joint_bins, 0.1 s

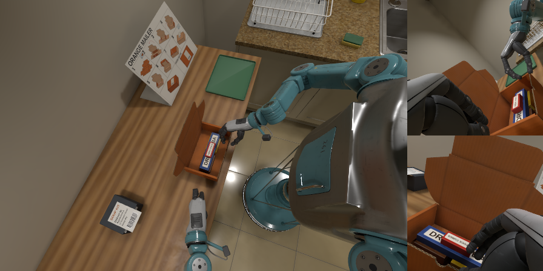R joints 34 33 -59 128 10 -73 79, 417 -38 1006, 13 43 -90, 99 1 14, 23, tips 15 28 124, 21 65 125, 4 67 125. L joints 35 66 -44 103 132 -39 -72, 454 210 1060, 23 -51 -83, -34 76 -55, 0, tips 16 -39 124, 21 -51 126, 4 -51 125. Torso joints 407. Base. Camera 378 243 1762, 18 -34 -92, -94 -32 -7

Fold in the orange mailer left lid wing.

124 129 126 123 122 135 130 41 128 128 128 128 128 128 128 128 128 134 108 132 98 133 110 113 0 129 125 127 128 130 127 128 129 127 128 128 128 128
